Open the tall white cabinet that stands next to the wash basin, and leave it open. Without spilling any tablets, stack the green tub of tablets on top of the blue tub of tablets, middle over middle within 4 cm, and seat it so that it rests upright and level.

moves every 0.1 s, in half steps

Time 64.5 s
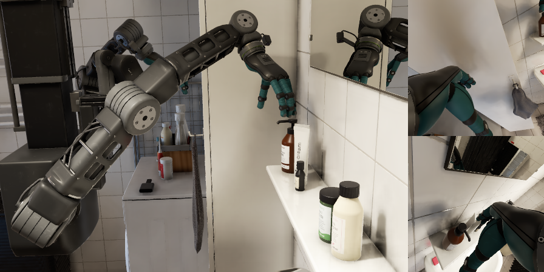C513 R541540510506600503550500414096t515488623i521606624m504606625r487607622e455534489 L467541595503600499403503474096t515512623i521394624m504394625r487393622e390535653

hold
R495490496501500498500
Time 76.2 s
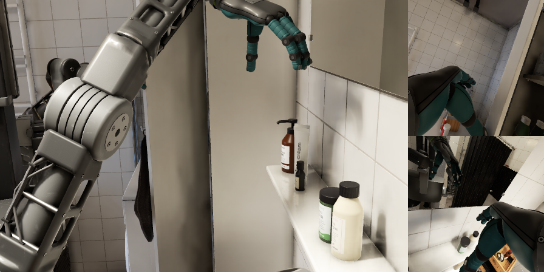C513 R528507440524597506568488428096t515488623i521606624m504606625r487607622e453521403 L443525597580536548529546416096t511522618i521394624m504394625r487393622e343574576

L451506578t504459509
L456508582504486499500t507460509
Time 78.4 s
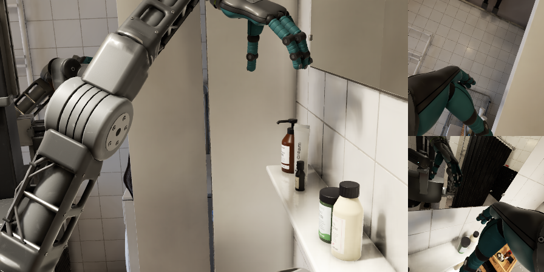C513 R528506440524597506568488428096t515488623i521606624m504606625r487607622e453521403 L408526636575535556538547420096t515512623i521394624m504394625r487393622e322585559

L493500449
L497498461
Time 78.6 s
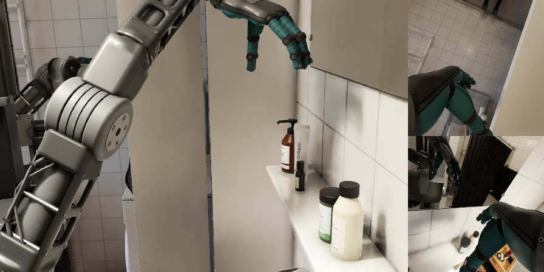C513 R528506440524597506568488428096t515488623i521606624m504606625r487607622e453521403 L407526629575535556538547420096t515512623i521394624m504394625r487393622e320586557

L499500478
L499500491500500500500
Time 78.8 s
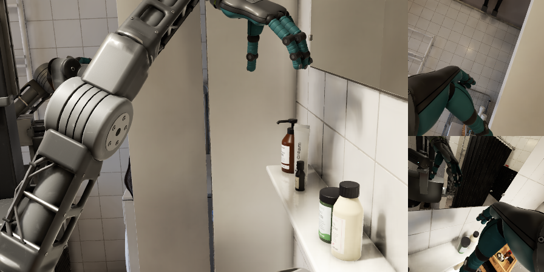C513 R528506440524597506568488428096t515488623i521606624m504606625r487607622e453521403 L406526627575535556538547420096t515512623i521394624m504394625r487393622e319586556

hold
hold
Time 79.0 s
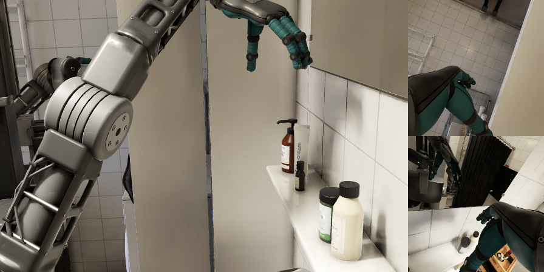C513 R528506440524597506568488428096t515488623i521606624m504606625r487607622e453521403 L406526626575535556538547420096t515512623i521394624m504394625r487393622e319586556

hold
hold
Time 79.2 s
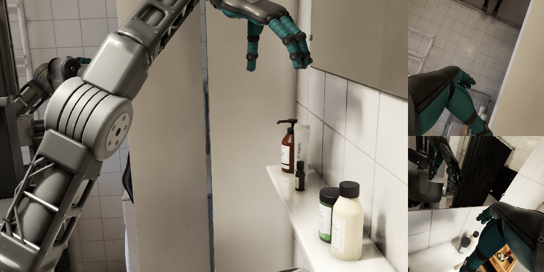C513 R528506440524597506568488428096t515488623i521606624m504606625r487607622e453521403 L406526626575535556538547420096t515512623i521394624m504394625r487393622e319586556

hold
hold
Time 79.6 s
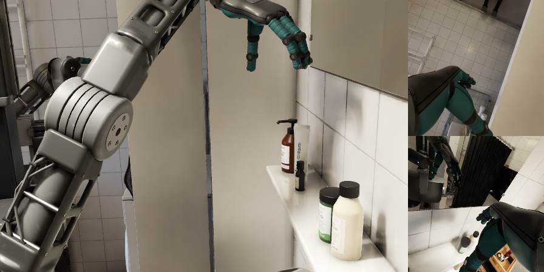C513 R528506440524597506568488428096t515488623i521606624m504606625r487607622e453521403 L406526626575535556538547420096t515512623i521394624m504394625r487393622e319586556

hold
hold
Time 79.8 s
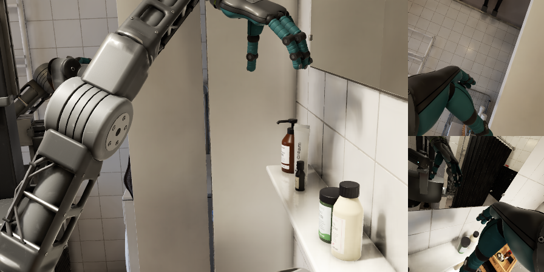C513 R528506440524597506568488428096t515488623i521606624m504606625r487607622e453521403 L406526626575535556538547420096t515512623i521394624m504394625r487393622e319586556

hold
hold
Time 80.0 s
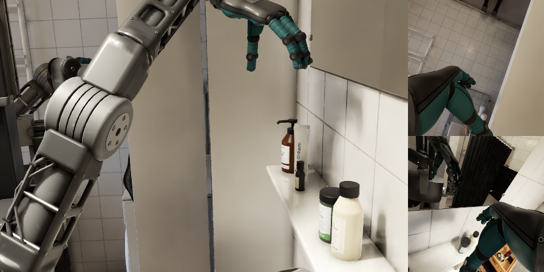C513 R528506440524597506568488428096t515488623i521606624m504606625r487607622e453521403 L406526626575535556538547420096t515512623i521394624m504394625r487393622e319586556

hold
L511518493502498505500t500490501i500510501m500511500r500511500
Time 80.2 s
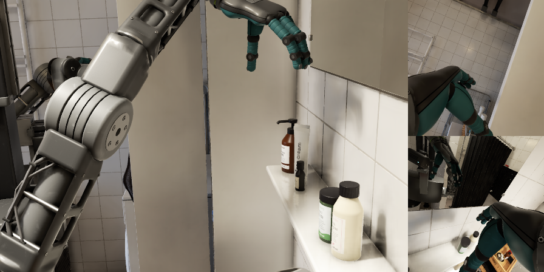C513 R528506440524597506568488428096t515488623i521606624m504606625r487607622e453521403 L406526626575535556538547420096t515512623i521394624m504394625r487393622e319586556

L524538485504498512500t500489501i500512501m500512500r500512500
L536558477505500517500t500487501i500513500m500512500r500511500
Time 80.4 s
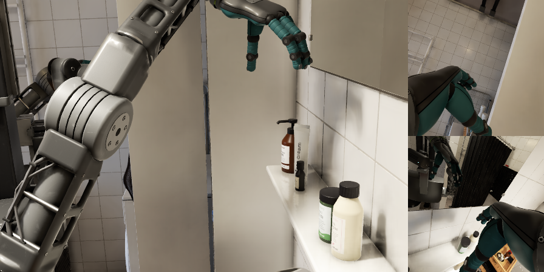C513 R528506440524597506568488428096t515488623i521606624m504606625r487607622e453521403 L409530625573537558536550422085t515504624i521404626m504403625r488403622e318586555

L544572473507500522500t500488500i500511500m500512500r500512500e496522499
L551584469510504527500t500488500i500512500m500512500r500512500e502530505
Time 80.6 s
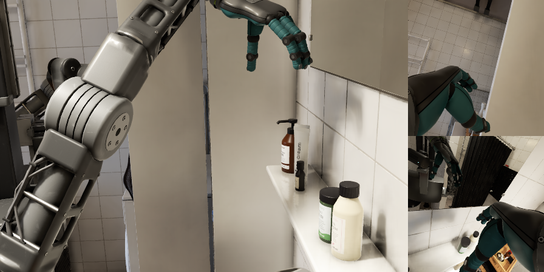C513 R528506440524597506568488428096t515488623i521606624m504606625r487607622e453521403 L412535623571540558534553422076t515499625i521409625m504407625r488407622e318588554

L560592468512508532500t500488500i500512500m500512500r500512500e496522499
L559598470513514534500t500489500i500512500m500512500r500512500e490510486
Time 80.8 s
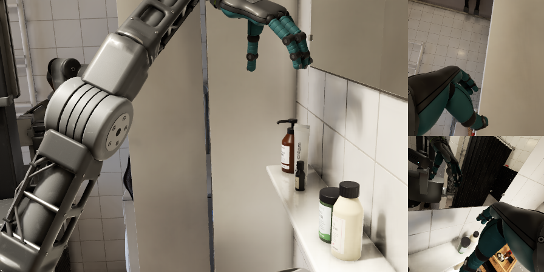C513 R528506440524597506568488428096t515488623i521606624m504606625r487607622e453521403 L419547618567546559524562425056t515489625i521419625m504418625r488417622e317590554

L559600472513518534500t500490500i500512500m500512500r500512500e489502483
L560600475513524534500t500491500i500505500m500507500r500507500e491498484
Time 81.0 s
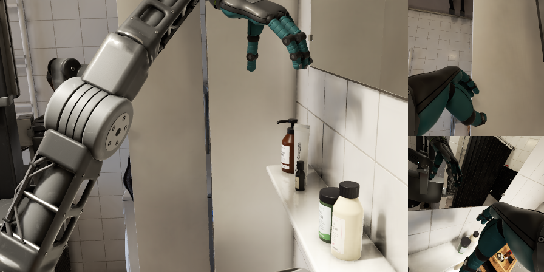C513 R528507440524597506568488428096t515488623i521606624m504606625r487607622e453521403 L425558615564551557511568428041t515482625i521427625m504426625r488425622e316591552

L561598477515528537500t500492500i500505500m500505500r500505500e493492489
L557598482515532537500t500497500m500503500r500503500e498508499
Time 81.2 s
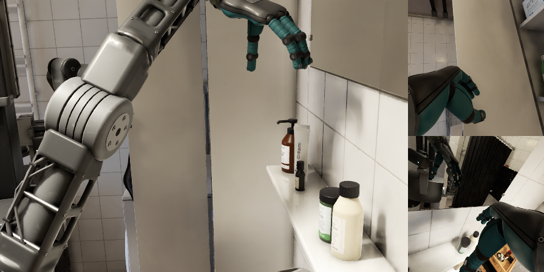C513 R528506440524597506568488428096t515488623i521606624m504606625r487607622e453521403 L432569612563556554494573431033t515477625i521429625m504429625r488429622e316590551

L557596484515538537500t500499500m500502500e502512505
L558592487515540535500t501491498i500506499m500504499e504492508
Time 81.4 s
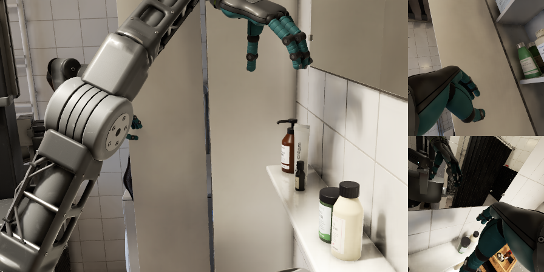C513 R528506440524597506568488428096t515488623i521606624m504606625r487607622e453522403 L438579610561562549475574438030t515476625i521432625m504431625r488430622e316592552

L555588490515542535500t500499500i500500499m500501500e511466512
Re501498498 L551582493515544537500i500499500
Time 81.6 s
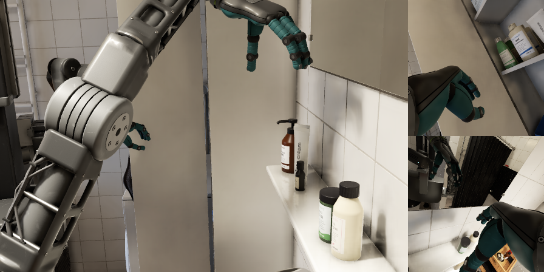C513 R528506440524597506568488428096t515488623i521606624m504606625r487607622e453521403 L444589609560567544456573448023t516471624i521435625m504433625r488431622e317589553

L549578494513544534500i500497501
L547574498511544534500
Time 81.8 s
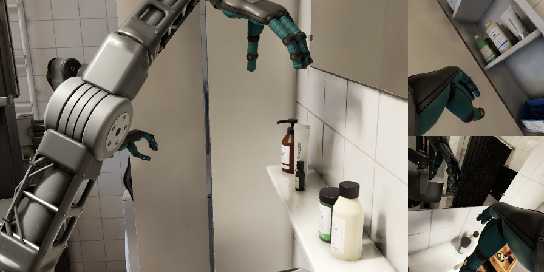C513 R528507440524597506568488428096t515488623i521606624m504606625r487607622e453521403 L449598608557573538439569460028t515474624i521432625m504432625r488431622e319582555

L545570499512544532500
L540560499509540529500
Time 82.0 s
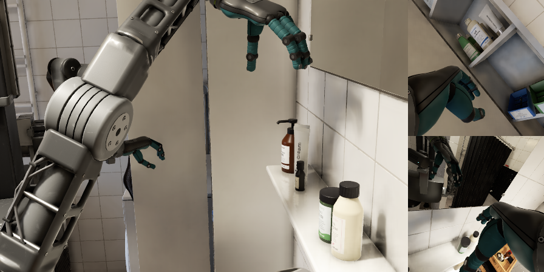C513 R528506440524597506568488428096t515488623i521606624m504606625r487607622e453521403 L454606608554578532426562474028t515475625i521432626m504432625r488431622e325571559

L534548499507536524500
L532544501507534522500
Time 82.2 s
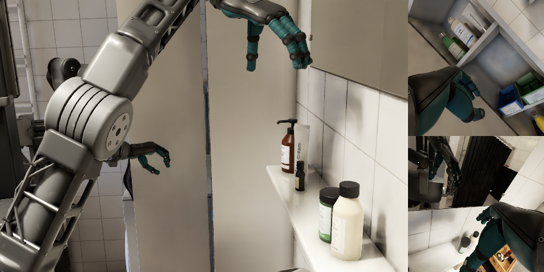C513 R528506440524597506568488428096t515488623i521606624m504606625r487607622e453521403 L458611607550582527418555487028t515475625i521432626m504432625r488431622e333559561

L532546501507532522500e595414521
L530546500505532521500e600426518
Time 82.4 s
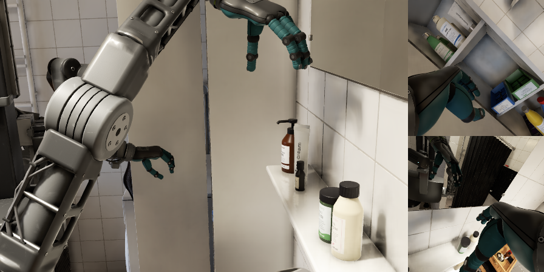C513 R528507440524597506568488428096t515488623i521606624m504606625r487607622e453521403 L460615607548584525414550496028t515475625i521432626m504432625r488431622e342550564

L525540500505530521500e590448517
L522534499504526518500e572468517
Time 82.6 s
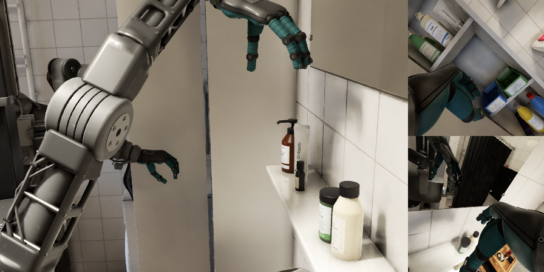C513 R528507440524597506568488428096t515488623i521606624m504606625r487607622e453522403 L463621607543588521410542510028t515475625i521432626m504432625r488431622e352544565

L517526500504518514500e555482513
L513520500501512509500e539490510
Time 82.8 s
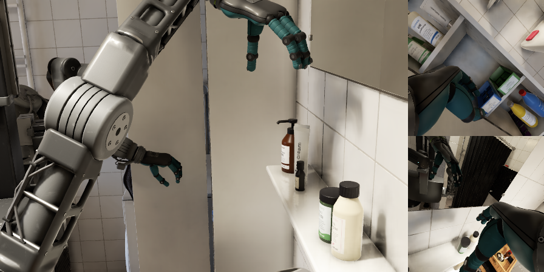C513 R528506440524597506568488428096t515488623i521606624m504606625r487607622e453521403 L465624607540590519409537517028t515475625i521432626m504432625r488431622e358542567

L506510500501508504500
hold
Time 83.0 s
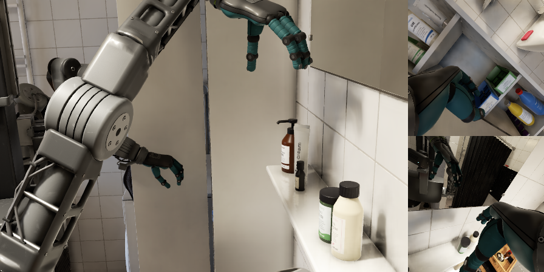C513 R528506440524597506568488428096t515488623i521606624m504606625r487607622e453521403 L466625607538591518408535520028t515475625i521432626m504432625r488431622e361541567

hold
L501502496
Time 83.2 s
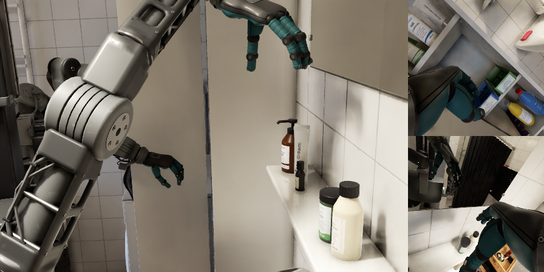C513 R528506440524597506568488428096t515488623i521606624m504606625r487607622e453521403 L466625607538591518408535520028t515475625i521432626m504432625r488431622e361541567

L515510486
L535520474
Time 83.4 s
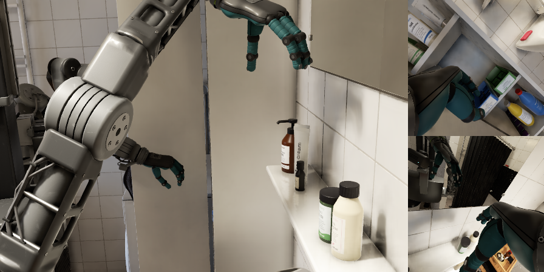C513 R528507440524597506568488428096t515488623i521606624m504606625r487607622e453521403 L467626606538591518409535520028t515475625i521432626m504432625r488431622e361542568

L555532460
L567540449
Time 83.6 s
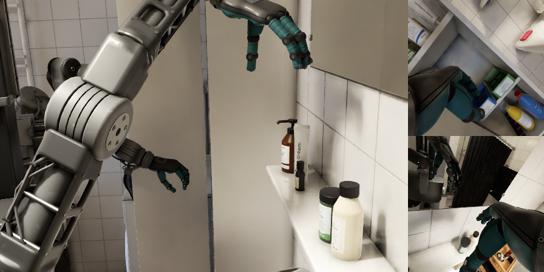C513 R528506440524597506568488428096t515488623i521606624m504606625r487607622e453521403 L473629602538591518408535520028t515475625i521432626m504432625r488431622e363545571

L571542444
L570540446
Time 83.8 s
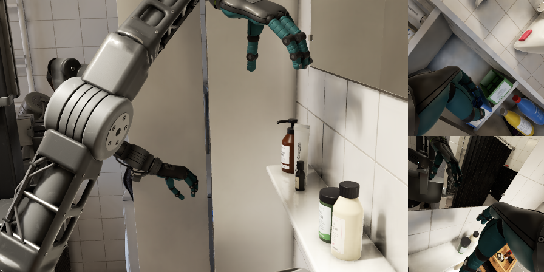C513 R528506440524597506568488428096t515488623i521606624m504606625r487607622e453521403 L478633597538591518408535520028t515475625i521432626m504432625r488431622e366551576

L561534454
L550528460
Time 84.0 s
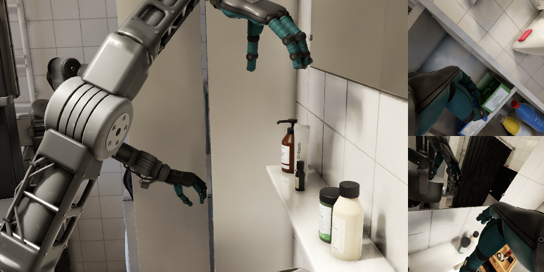C513 R528506440524597506568488428096t515488623i521606624m504606625r487607622e453521403 L487638591538591518408535520028t515475625i521432626m504432625r488431622e370557580

L538522471
L527516478500502500500
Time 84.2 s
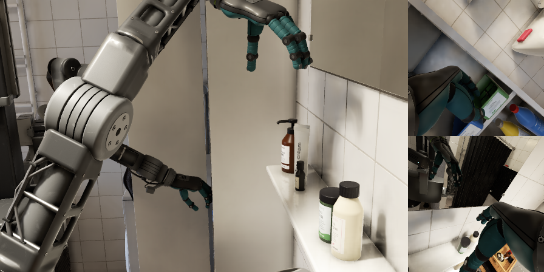C513 R528506440524597506568488428096t515488623i521606624m504606625r487607622e453521403 L491640587538591518408535520028t515475625i521432626m504432625r488431622e372562583

L515508488
hold
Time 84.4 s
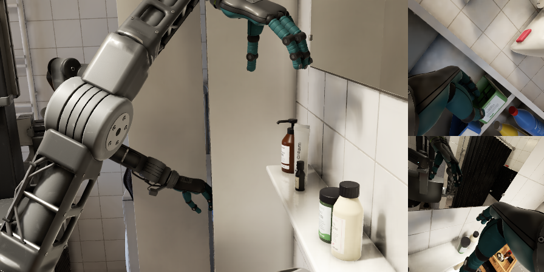C513 R528506440524597506568488428096t515488623i521606624m504606625r487607622e453521403 L493641586538591518408534521028t515475625i521432626m504432625r488431622e374563583

hold
hold
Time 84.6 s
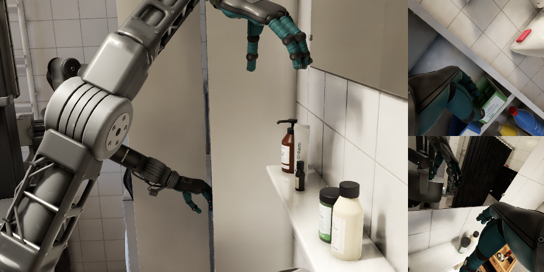C513 R528506440524597506568488428096t515488623i521606624m504606625r487607622e453521403 L493641586538591518408534521028t515475625i521432626m504432625r488431622e374563583

L515506499501500498500
L531516496
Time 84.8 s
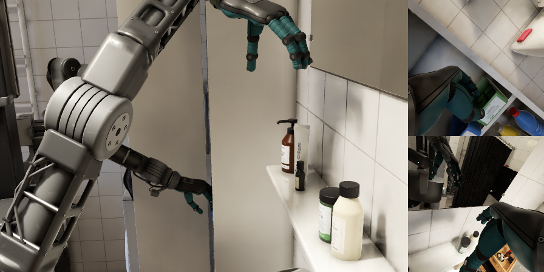C513 R528507440524597506568488428096t515488623i521606624m504606625r487607622e453521403 L495642586539590518409535521028t515475625i521432626m504432625r488431622e374564584

L538528494
L536536496
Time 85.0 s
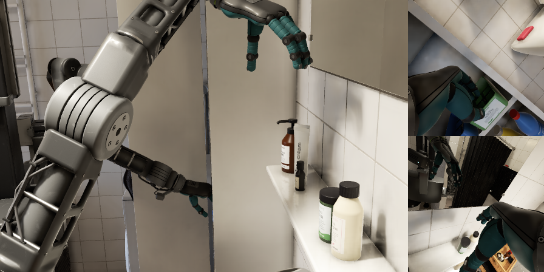C513 R528506440524597506568488428096t515488623i521606624m504606625r487607622e453521403 L499644585539590518409535521028t515475625i521432626m504432625r488431622e378568586

L522542497
L509542499
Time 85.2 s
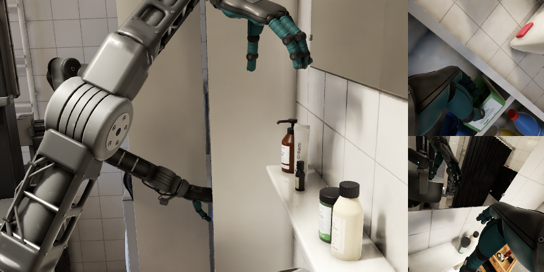C513 R528506440524597506568488428096t515488623i521606624m504606625r487607622e453521403 L501650585538591518409535521028t515475625i521432626m504432625r488431622e380573587

L502536501e497550509
L500526500
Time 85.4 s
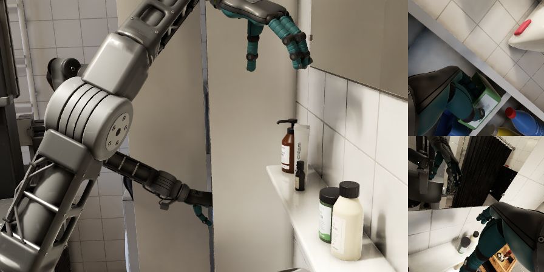C513 R528506440524597506568488428096t515488623i521606624m504606625r487607622e453521403 L501653585539591518409535521028t515475625i521432626m504432625r488431622e380578588

L500514500
hold
